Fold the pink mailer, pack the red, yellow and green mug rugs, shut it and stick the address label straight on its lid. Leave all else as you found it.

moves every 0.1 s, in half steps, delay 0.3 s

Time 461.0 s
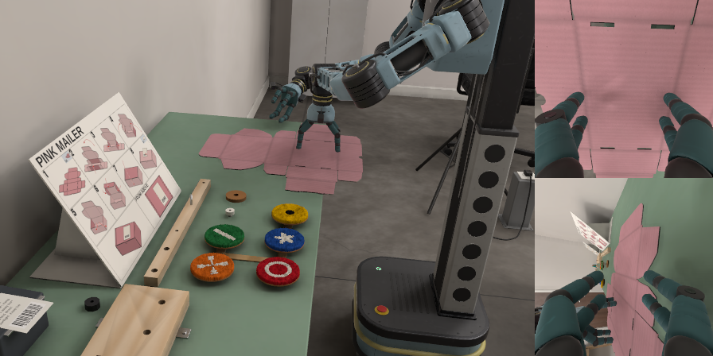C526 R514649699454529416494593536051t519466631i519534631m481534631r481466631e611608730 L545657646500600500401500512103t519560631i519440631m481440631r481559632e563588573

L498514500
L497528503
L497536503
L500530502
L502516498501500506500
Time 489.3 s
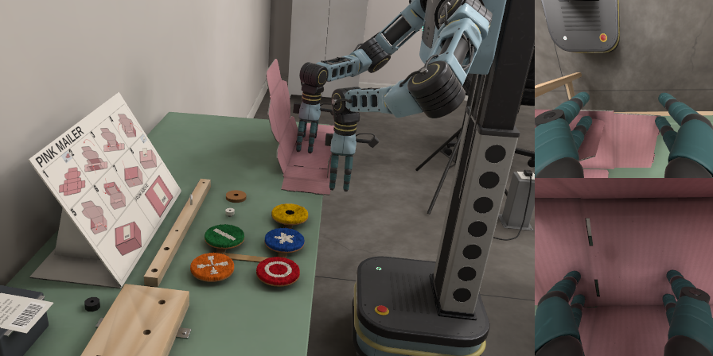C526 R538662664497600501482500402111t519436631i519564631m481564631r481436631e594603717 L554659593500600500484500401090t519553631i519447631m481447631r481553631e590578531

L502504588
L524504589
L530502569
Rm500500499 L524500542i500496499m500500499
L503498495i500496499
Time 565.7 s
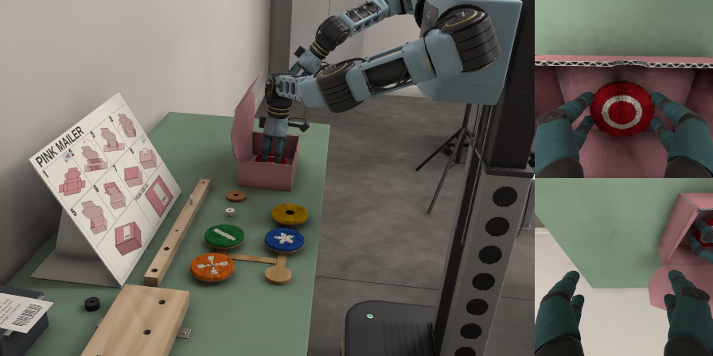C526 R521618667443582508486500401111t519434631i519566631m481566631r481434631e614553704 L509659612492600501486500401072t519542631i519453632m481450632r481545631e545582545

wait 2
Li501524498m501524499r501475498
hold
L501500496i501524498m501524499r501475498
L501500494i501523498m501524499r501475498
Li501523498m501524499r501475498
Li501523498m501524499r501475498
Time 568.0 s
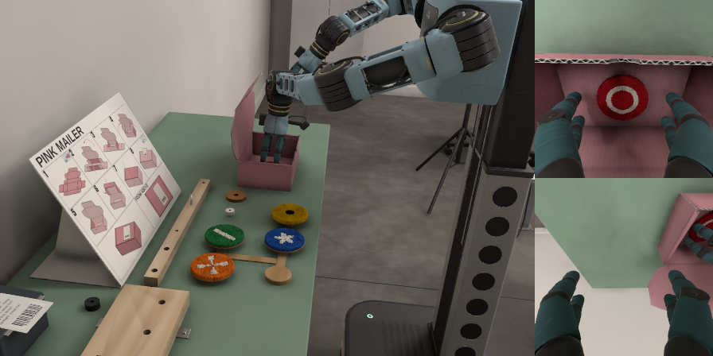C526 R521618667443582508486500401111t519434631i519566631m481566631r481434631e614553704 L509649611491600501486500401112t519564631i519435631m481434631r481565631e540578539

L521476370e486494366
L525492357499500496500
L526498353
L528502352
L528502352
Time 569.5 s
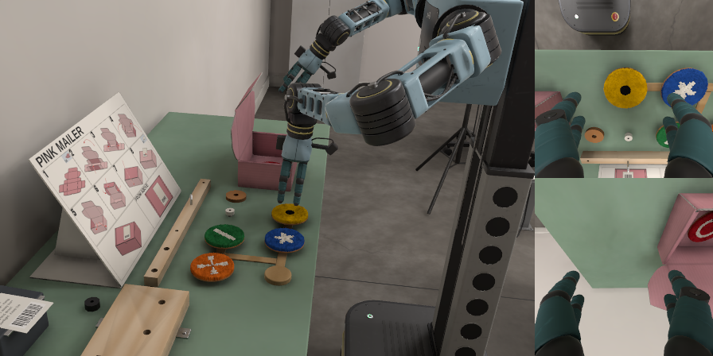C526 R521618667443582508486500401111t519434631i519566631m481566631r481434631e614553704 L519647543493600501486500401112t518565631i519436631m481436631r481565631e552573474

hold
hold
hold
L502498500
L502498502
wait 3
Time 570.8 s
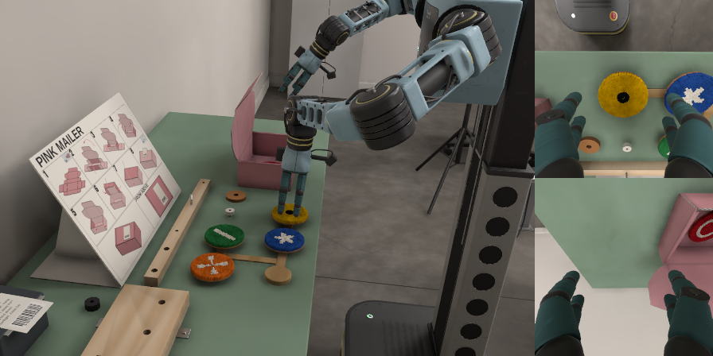C526 R521618667443582508486500401111t519434631i519566631m481566631r481434631e614553704 L520652543493600501486500401104t518560631i519440631m481440631r481561631e552575475

Lt500494500i500505500m500505500r500495500
Lt500494500i500505500m500505500r500495500
Lt500494500i500505500m500505500r500495500
Lt500494500i500505500m500505500r500495500
Lt500494500i500505500m500505500r500495500
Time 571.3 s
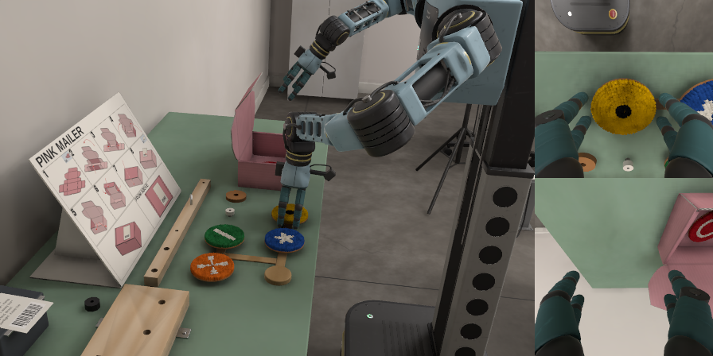C526 R521618667443582508486500401111t519434631i519566631m481566631r481434631e614553704 L520660543493600501485500401090t518553631i519446631m481446631r481554631e552578477

Lt500494500i500505500m500505500r500495500
Lt500499500i500505500m500499500r500495500
Li500501500m500499500r500495500
Lt500495501i500505501m500506501
Lt500488500i500515500m500517500r500486500
Lt500482499i500526499m500527499r500477499
Lt500482499i500528498m500528499r500475499
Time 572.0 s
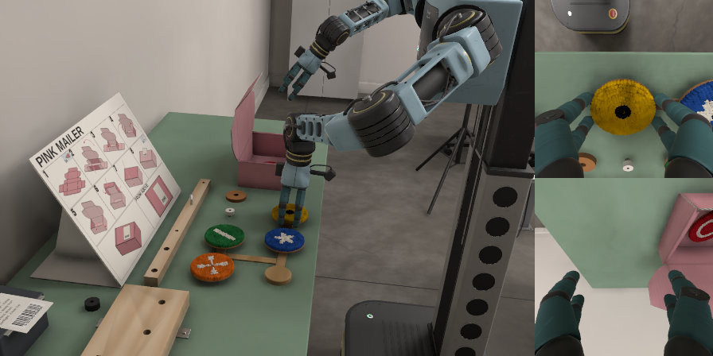C526 R521618667443582508486500401111t519434631i519566631m481566631r481435631e614553704 L520660543493600501486500401079t518546631i519451631m481449631r481547631e552578477

Lm500528498r500475498
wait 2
L502464500
L502428502
L502388508
L499374521
L491394559e460472532
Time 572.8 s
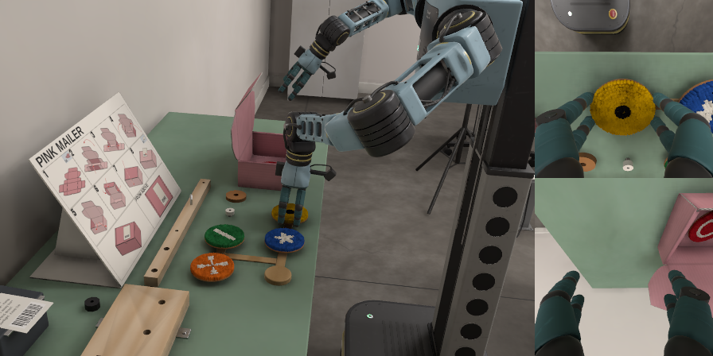C526 R521618667443582508486500401111t519434631i519566631m481566631r481434631e614553704 L520657543493600501486500401074t519544631i519453631m481452631r481546631e552576475

L484430602
L477466634500500500500
L477486649
L478494653
L478496653
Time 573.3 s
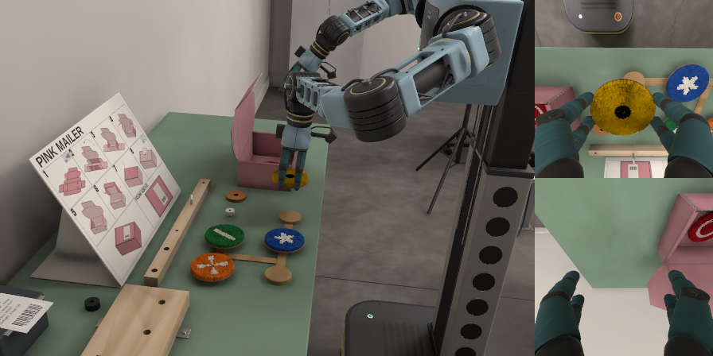C526 R521618667443582508486500401111t519434631i519566631m481566631r481434631e614553704 L518636554493600501486500401074t519544631i519453631m481452631r481546631e544572484

L480496652
L480498652503500503500
L479502650e498492654
L479510640
L483540606
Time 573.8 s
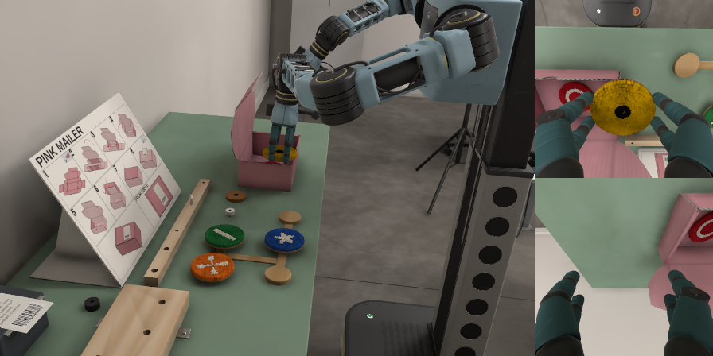C526 R521618667443582508486500401111t519434631i519566631m481566631r481434631e614553704 L513636587493600500486499401074t519544631i519453631m481452631r481546631e536575516

L490572566
L496594528
L499600506
L502586500
L502566498
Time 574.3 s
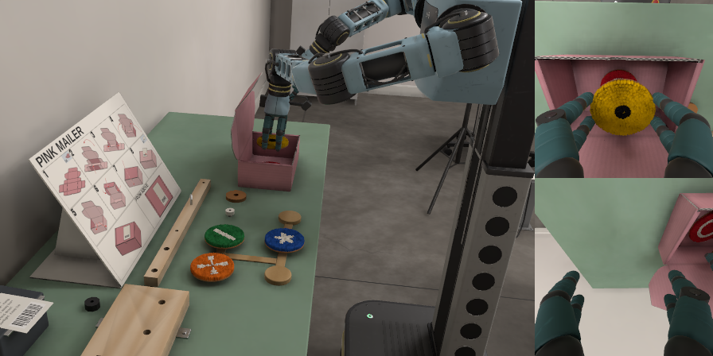C526 R521619668443582508486500401111t519434631i519566631m481566631r481434631e614553704 L509642610493600500486499401074t519544631i519453631m481452631r481546631e539575538

L501538496
hold
L501504496500500502500
hold
hold
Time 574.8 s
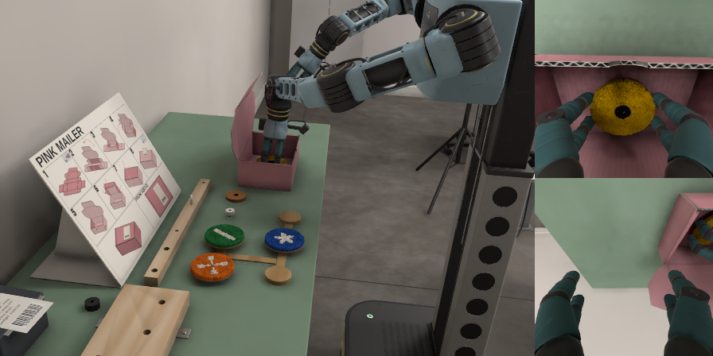C526 R521618667443582508486500401111t519434631i519566631m481566631r481434631e614553704 L509658612492600501486500401074t519544631i519453631m481452631r481546631e545582544

hold
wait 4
L503498495t500491500i500513500m500514500r500488500
L503496495t500499500i500499500m500499500r500499500
Lt500502500i500498500m500498500r500502500
L502488498t500504500i500496500m500496500r500504500
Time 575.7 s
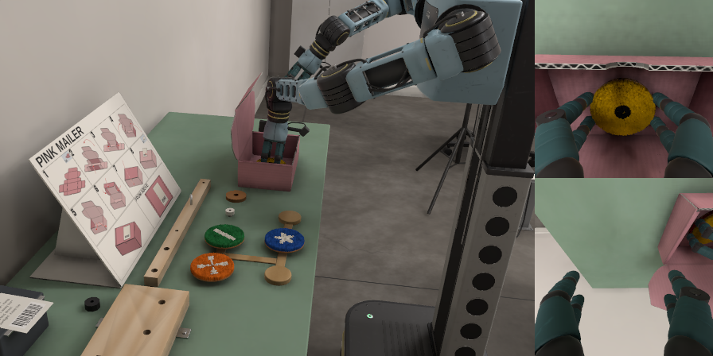C526 R521618667443582508486500401111t519434631i519566631m481566631r481434631e614553704 L509659611491600501486500401074t519544631i519453631m481452631r481546631e545582544

L502458500t500513500i500491500m500491500r500511500
L502424500t500521499i500481499m500483499r500520499
L501398494t499516500i500487500m500487500r500515500e469458472
L500390484m500494500
L494412446t500501500r500502500
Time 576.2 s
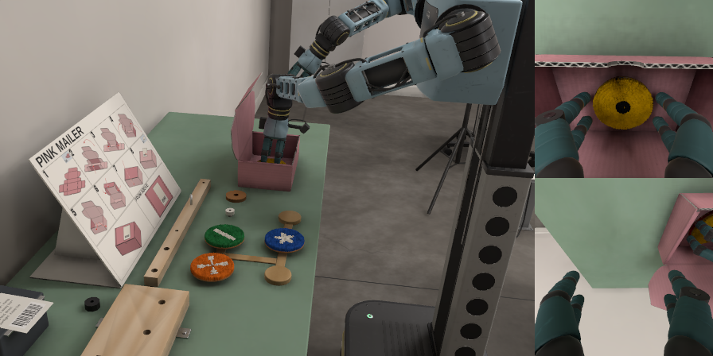C526 R521618667443582508486500401111t519434631i519566631m481566631r481434631e614553704 L509655611491600501486500401089t519552631i519447631m481445631r481552631e544581543

L488442404500500500500
L482470369t500499500
L483486352
L482494348498500500500e502492364
L482496348e511486370
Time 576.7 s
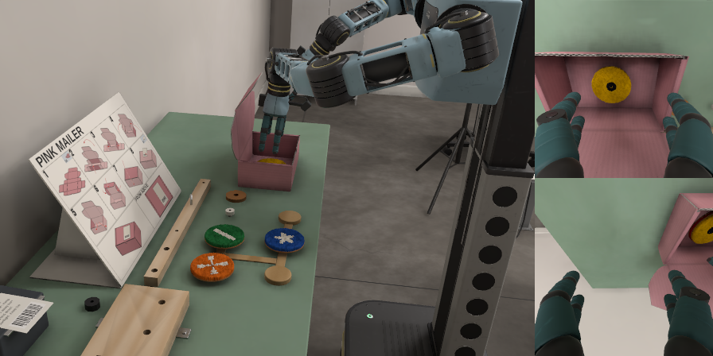C526 R521619667443582508486500401111t519434631i519566631m481566631r481434631e614553704 L507637599490600502486501401112t519564631i519436631m481436631r481564631e536574525

L482498348
L482498348
L479498347
L471498349
L460500351
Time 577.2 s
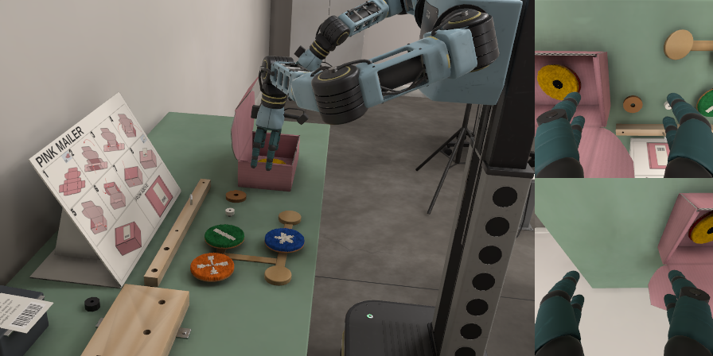C526 R521618667443582508486500401111t519434631i519566631m481566631r481434631e614553704 L502636567490599502485500401112t519564631i519436631m481436631r481564631e538572496

L449504358
L440506362499500496500
L435508367e521482465
L435516375499500496500
L442530388
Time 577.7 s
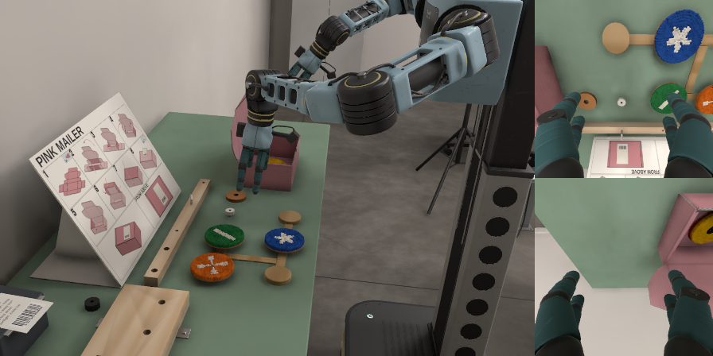C526 R521618667443582508486500401111t519434631i519566631m481566631r481434631e614553704 L493636536491600502485500401112t519564631i519436631m481436631r481564631e547569478

L459556421498498498500
L478574456
L494562483
L501534496
hold
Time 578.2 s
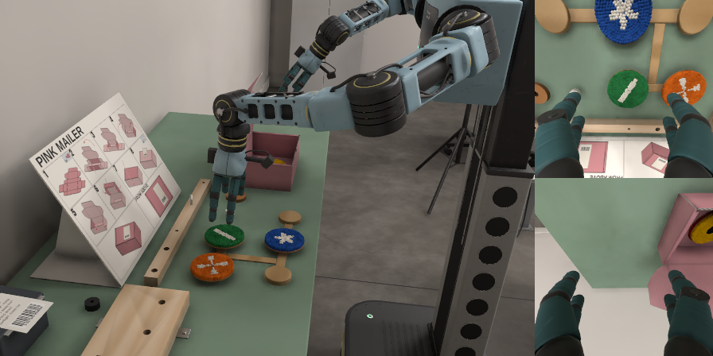C526 R521618667443582508486500401111t519434631i519566631m481566631r481434631e614553704 L482643516494600502486501401112t519564631i519436631m481436631r481564631e549568475

L502502500
L502500500
hold
hold
hold
L502500502
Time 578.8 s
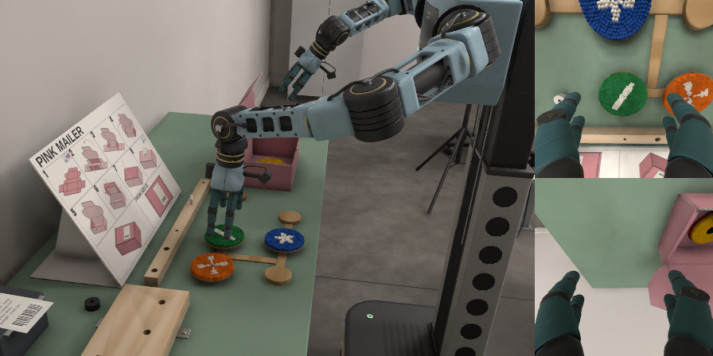C526 R521618667443582508486500401111t519434631i519566631m481566631r481434631e614553704 L482649515493600501486500401112t519564631i519436631m481436631r481564631e549571477

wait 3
L502522502t500494500i500505500m500505500r500495500
L502544502
L502556502t500494500r500495500
L502552502t500495500i500504500m500504500r500495500
L502536500t500494500i500504500m500504500r500495500
Lt500494500i500504500m500504500r500495500
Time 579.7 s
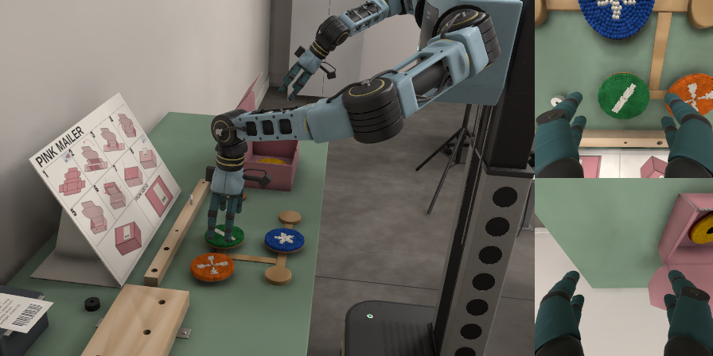C526 R521618667443582508486500401111t519434631i519566631m481566631r481434631e614553704 L482654516493600501486500401103t519559631i519440631m481440631r481560631e548574479

Lt500495500i500504500m500504500r500496500
Lt500494500i500504500m500504500r500496500
Lt500494500i500504500m500504500r500496500
Lt500494500i500504500m500504500r500496500
Lt500494500i500504500m500504500r500496500
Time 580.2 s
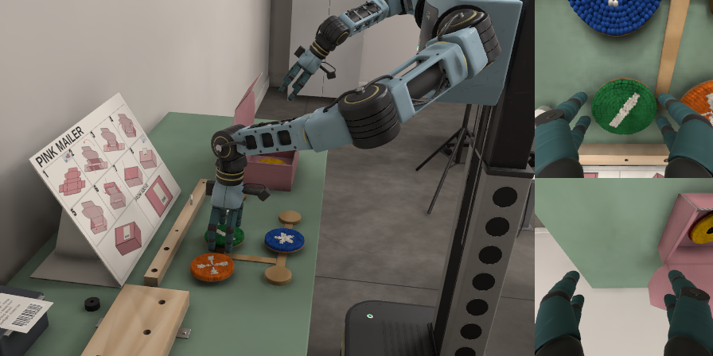C526 R521618667443582508486500401111t519434631i519566631m481566631r481434631e614553704 L482660516493600501486500401090t519551631i519445631m481445631r481554631e548576481

Lt500494500i500504500m500504500r500496500
Lt500499500i500504500m500499500r500495500
Lt500501500i500499500
Li500499500r500495500
Lr500495500
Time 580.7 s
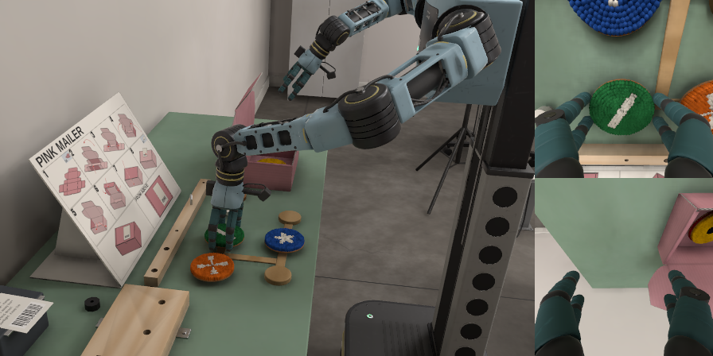C526 R521618667443582508486500401111t519434631i519566631m481566631r481434631e614553704 L482660516493600501486500401078t519544631i519450631m481449631r481549631e548576481

Lr500500499
Lt500493500i500510501m500509501r500492500
Lt500487500i500520501m500520501r500482500
Lt500482499i500527499m500527500r500474498
R498496498502490498500 L502480500
R491490498503472493500 L502446500
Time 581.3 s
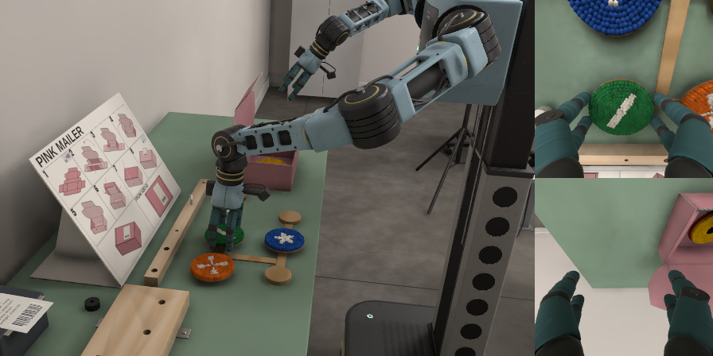C526 R521618667443582508486500401111t519434631i519566631m481566631r481434631e614553704 L482660516493600501486500401079t519545631i519449631m481448631r481545631e548576481

R485484497504456491500 L503408503m500526499e502458475
R481480498506446488500 L507376513
R479480499506444488500 L523380536500500502500
R479480499506444488500 L544412574
R479480499506444488500 L561450607500500502500
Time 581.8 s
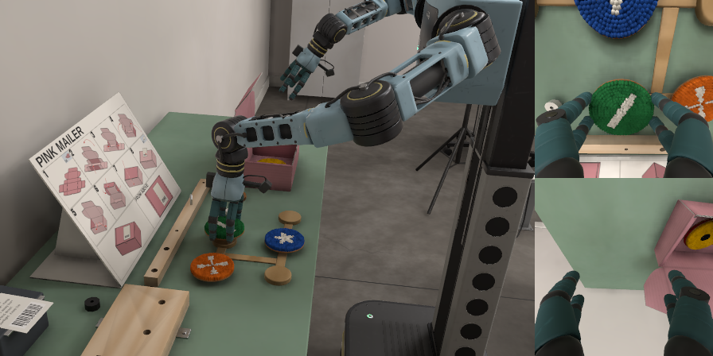C526 R520617667445584502499502400111t519434631i519566631m481566631r481434631e614552704 L482652516493600501486500401074t519542631i519451632m481450632r481544631e548573478

R479480499506442488500 L572478627500500502500
R479482497506442488500 L574492637500500502500
R476480495506442488500 L569498642e464516558
R473482492504442489500 L558500647502500502500e456514576
R469484489502442491500 L544498648e452514595
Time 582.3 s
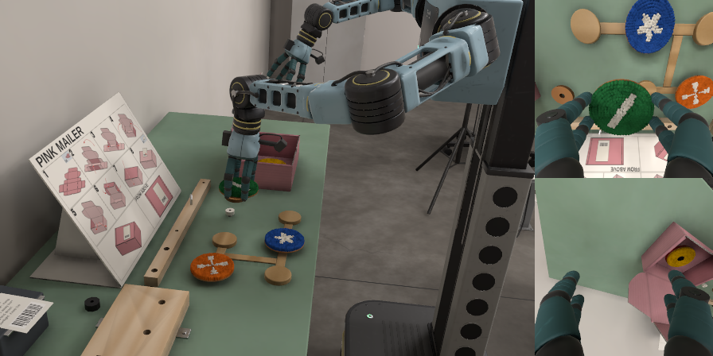C526 R515613666458589483544504410111t519434631i519566631m481566631r481434631e608551703 L492635535490600501486499401074t519542631i519452632m481450632r481544631e547569478

R461488484498442492500 L533498653
R457490481496442493500 L527498654
R450492477493444495500 L525498654502502498500
R442494472491444496500e406502458 L523498653
R439496467489444498500e397508446 L525498652
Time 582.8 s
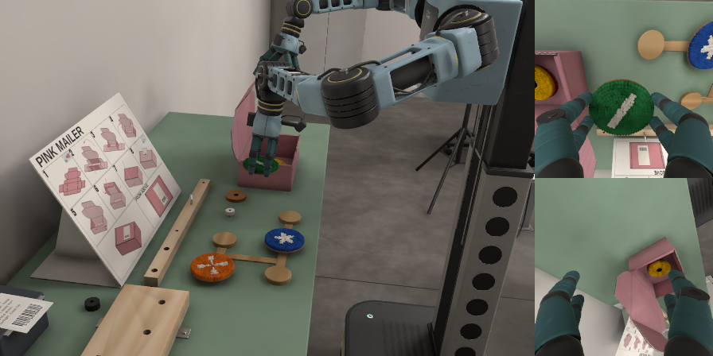C526 R509611664473592471575501433111t519434631i519566631m481566631r481434631e598551701 L502635563490599501486499401074t519542631i519452632m481450632r481544631e539571493

R437498465487444499500e390508433 L523498653
R448498469487454499500 L521514637
R468498479492472500500 L519540609
L514568571
L508590535502500502500
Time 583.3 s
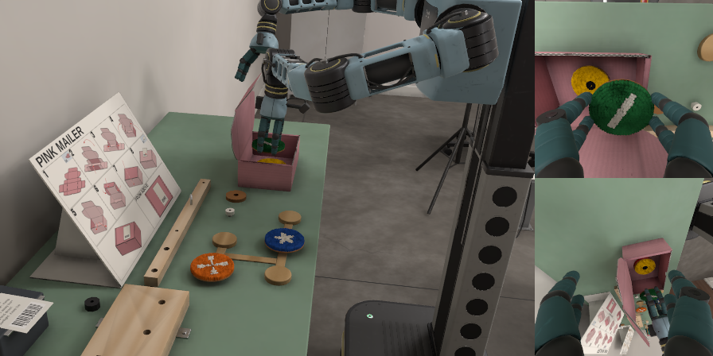C526 R496610658494589455596493474111t519434631i519566631m481566631r481434631e573552689 L507636599491600501486499401074t519542631i519452632m481450632r481544631e536574529

R503498497 L505590511
L500576498
L499552494
hold
L501510496
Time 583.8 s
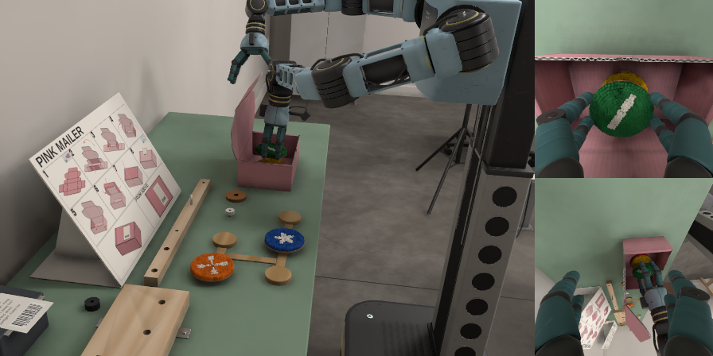C526 R493610656498588452598493483111t519434631i519566631m481566631r481434631e571553687 L509651612492600501486500401072t519541631i519452632m481450632r481544631e543580542

hold
hold
hold
R502516489 L501500496t499490500i501518500m501519501r501481499
R503534479500498502500 Lt500497500i500506501m500506501r500494500
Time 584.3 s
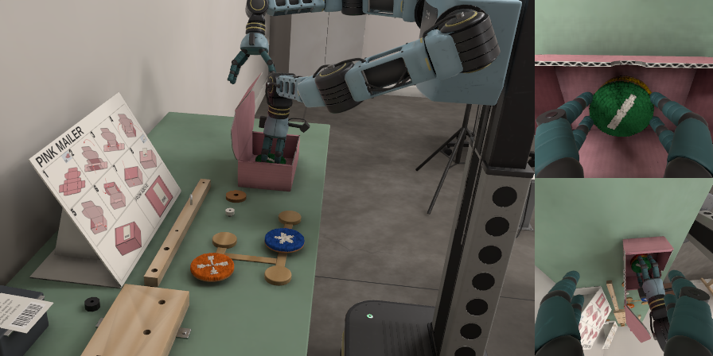C526 R493610656498588453598493483111t519434631i519566631m481566631r481434631e571553687 L509656612491600501486500401072t519541631i519452632m481450632r481544631e543581543

R502544475 L501498496t500501500i500499500m500499500r500501500
R502542475 L501492496t500503500i500497500m500497500r500503500
R502538475 L502466498t500505500i500495500m500495500r500505500
R503536477 L502434498t499516500i500488500m500488500r500512500e481470488
R502524483 L502410500t499514500i500490500m500490500r500510500e476460485
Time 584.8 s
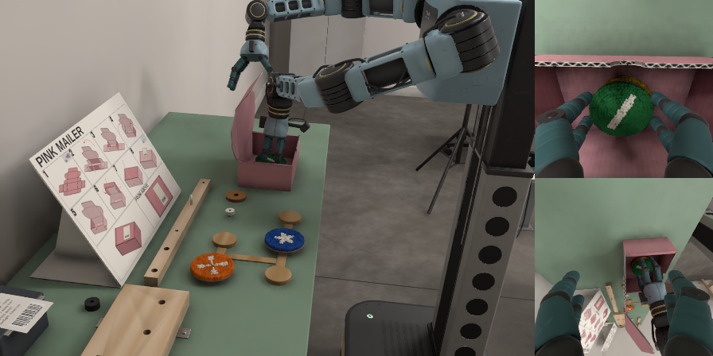C526 R493616653498588453598493483111t519434631i519566631m481566631r481434631e570555686 L509656612491600501486500401076t520543631i519450632m481447632r481546631e543581542

L503406497t499509500i500496500m500497500r500507500
L503432497i500502500m500505500r500502500
L503462497t500499500
L502486498
Li500501499m500502499
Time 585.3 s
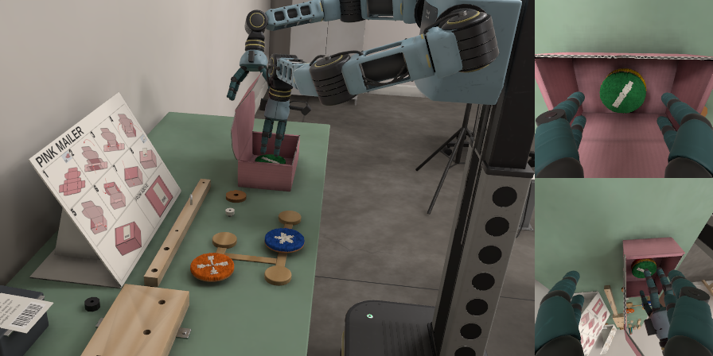C526 R493621650498588453598493483111t519434631i519566631m481566631r481434631e569557685 L509640612491600502486500401099t519557631i519442632m481440632r481556631e539575538

hold
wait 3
L503498495
hold
hold
hold
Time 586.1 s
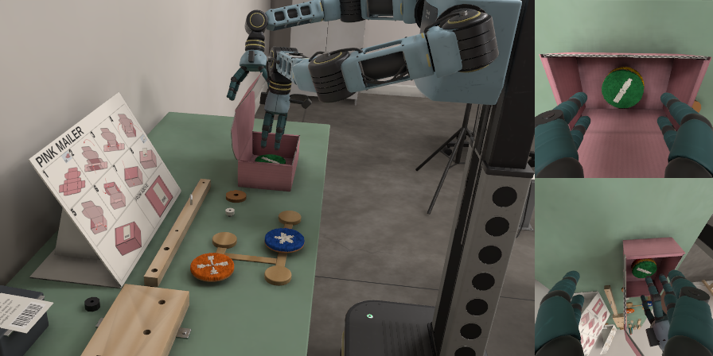C526 R493621650498588453598493483111t519434631i519566631m481566631r481434631e569557685 L509638612491600501486500401095t519556631i519444631m481444631r481556631e539574538

hold
Rt500505500i500495500m500494500r500506500 L498480455502518502500t500495500i500506500m500505500r500496500
L495462415507536505500
Ri500495500 L491448389510552506500t500495500m500505500
Rt500504500i500495500m500495500r500505500 L489444388512560508500t500495500i500506500m500506500r500496500
Rt500504500i500495500m500495500r500505500 L485444399510564508500t500495500i500506500m500506500r500496500
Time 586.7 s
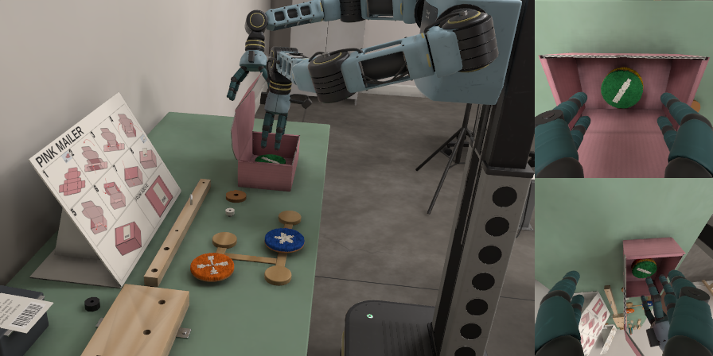C526 R493621651498588453598493483111t519437631i519564631m481563631r481437631e569557685 L509637608491600503481501402091t519554631i519446631m481446631r481555632e536574530

Rt500504500i500495500m500495500r500505500 L483446409510566510500t500495500i500506500m500506500e503470388
Rt500504500i500496500m500495500r500505500 L482448414510566510500t500495500i500506500m500506500r500496500e511468395
Rt500504500i500496500m500495500r500505500 L483448416510566510500t500495500i500506500m500506500r500496500
Rt500504500i500496500m500495500r500505500 L481448416510566510500t500495500i500506500m500506500r500496500
Rt500504500i500496500m500495500r500505500 L479450419510566510500t500495500i500506500m500505500r500496500
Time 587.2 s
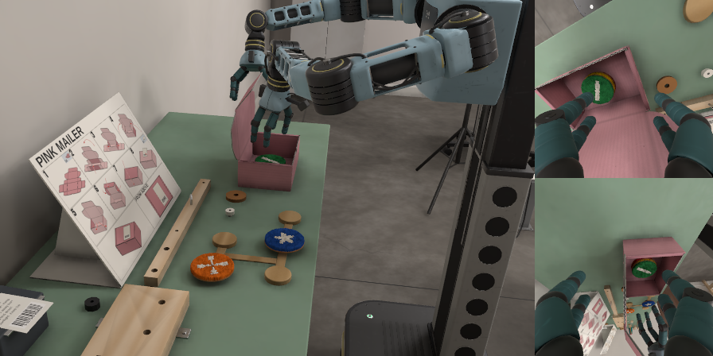C526 R493621650498588453598493483097t519443631i519556631m481555631r481445631e569557685 L505626587488598516440506420076t519546631i519454631m481454631r481550631e535569503

Rt500504500i500496500m500495500r500505500 L471454429512566509500t500495500i500505500m500505500r500496500
Rt500504500i500496500m500495500r500505500 L462460443514566507500t500495500i500505500m500505500r500496500
R502500500t500504500i500496500m500495500r500505500 L449466466517564504500t500495500i500505500m500505500r500496500
Rt500504500i500496500m500495500r500505500 L435474486519564502500t500495500i500505500m500505500r500496500
Rt500504500i500495500m500495500r500505500 L421482506521564501500t500495500i500505500m500505500r500496500
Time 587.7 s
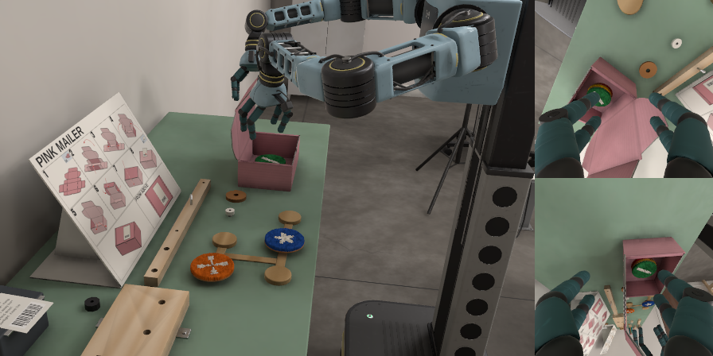C526 R493621650498588453598493483087t519448631i519552631m481550631r481451631e569557685 L501616572491596528411505454062t519540631i519461631m481460631r481545631e540565488

Rt500504500i500495500m500495500r500505500 L417490521521562501500t500495500i500505500m500505500r500496500
Rt500504500i500495500m500495500r500505500 L433512532519548502500t500495500i500505500m500505500r500496500
Rt500504500i500495500m500495500r500505500 L459534538513532501500t500495500i500505500m500505500r500496500
Rt500504500i500495500m500495500r500505500 L486554538507516503500t500495500i500505500m500505500r500495500
Rt500505500i500495500m500495500r500505500 L502558534t500495500i500505500m500505500r500495500
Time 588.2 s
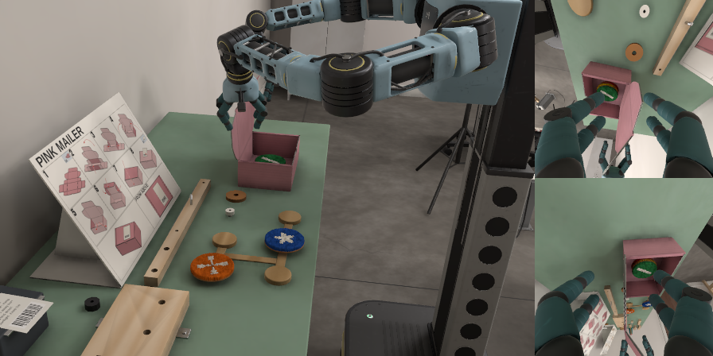C526 R493621650498588453598494483074t519455631i519545631m481542631r481458631e569557685 L485611570509590543400508505047t519532631i519468631m481468631r481540631e536565496

Rt500505500i500495500m500495500r500505500 L507544523t500495500i500505500m500505500r500495500
Rt500505500i500495500m500495500r500505500 Lt500495500i500505500m500505500r500495500
Rt500505500i500495500m500495500r500505500 Lt500495500i500505500m500505500r500495500
Rt500505500i500495500m500495500r500505500 Lt500495500i500505500m500505500r500495500
Rt500505500i500495500m500495500r500505500 Lt500495500i500505500m500505500r500494500
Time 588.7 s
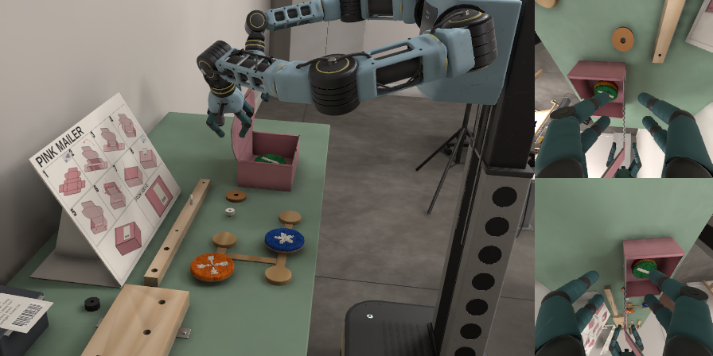C526 R493621650498588453598494483061t519461631i519539631m481536631r481464631e569557685 L482621578513588546401507516033t519524631i519475631m481474631r481533631e535569504

Rt500505500i500495500m500495500r500505500 Lt500495500i500505500m500505500r500494500
Rt500505500i500495500m500495500r500505500 Lt500495500i500505500m500505500r500494500
Rt500505500i500495500m500495500r500505500 Lt500495500i500505500m500505500r500494500
Rt500505500i500495500m500495500r500505500 Lt500495500i500505500m500505500r500494500
Rt500506500i500495500m500495500r500505500 Lt500495500i500505500m500505500r500494500
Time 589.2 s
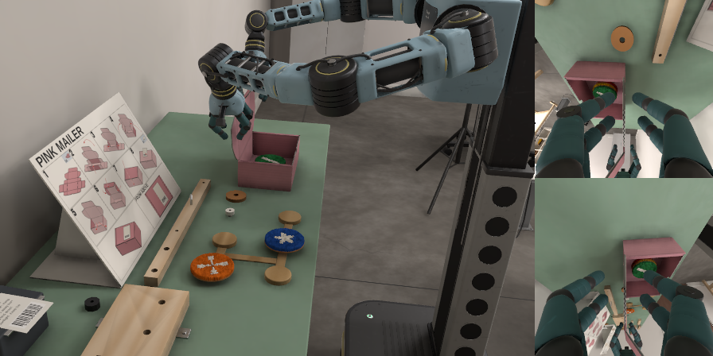C526 R493621650498588453598493483048t519468631i519533631m481530631r481470631e569557685 L482621578513588546401506515020t519518631i519481631m481480631r481527632e535569504

Rt500506500i500495500m500495500r500505500 Lt500495500i500505500m500505500r500494500
Rt500506500i500494500m500495500r500505500 Lt500495500i500505500m500505500r500494500
Rt500506500i500494500m500495500r500505500 Lt500495500i500505500m500505500r500494500
R506498499500504500500t500506500i500494500m500495500r500505500 L506498499500498500500t500495500i500505500m500505500r500494500
R518498496502520502500t500506500i500494500m500495500r500505500 L518498498498480502500t500499500i500499500m500505500r500494500e505496470
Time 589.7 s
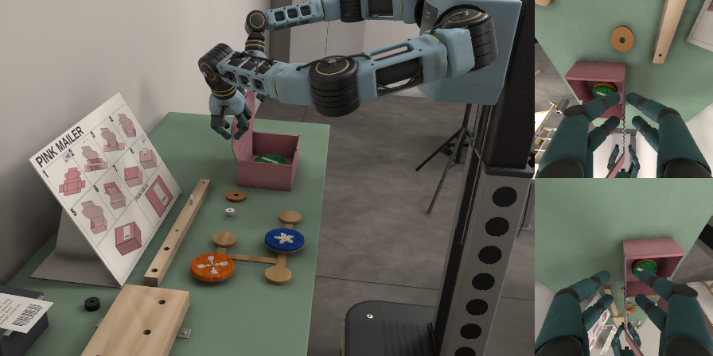C526 R493621650498588453598493483032t519477631i519526631m481522631r481478631e569557685 L482621578513588546401506515004t519510631i519489631m481488631r481518632e535569504

R531498493503538505500t500506500i500494500m500495500r500505500 L532498497497462507500i500499500m500500499r500494500
R539496489504552507500t500506500i500494500m500495500r500505500 L540498497498446509500t500500499m500499499r500494499
R540496487502558510500t500506500i500494500m500495500r500505500 L543500498500442508500r500494499
R536498486502558510500t500500499i500494500m500495500r500505500e560482538 L539500501502440508500t500493497i500508497m500510497r500493497
R531500485500558508500i500494500m500495500r500505500 L536500504504440507500t500484492i500521489m500524488r500482489
